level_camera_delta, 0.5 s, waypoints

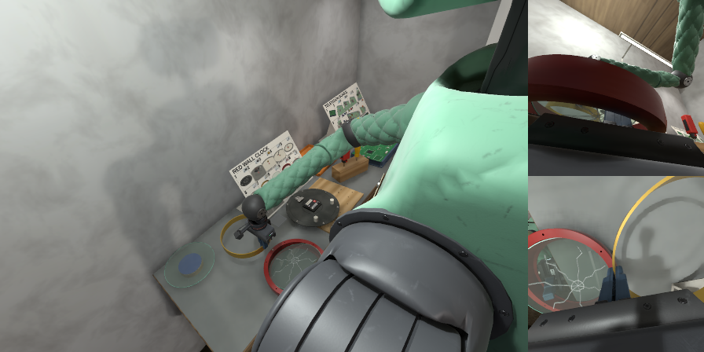R -128 791 601, -1 100 0, -74 -1 67, 2. L 43 846 511, -25 -88 41, 85 0 53, 0. Base. Camera 888, -10 60 79, 99 16 0

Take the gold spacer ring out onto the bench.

R449568542500502499498 L500500500 B500500500
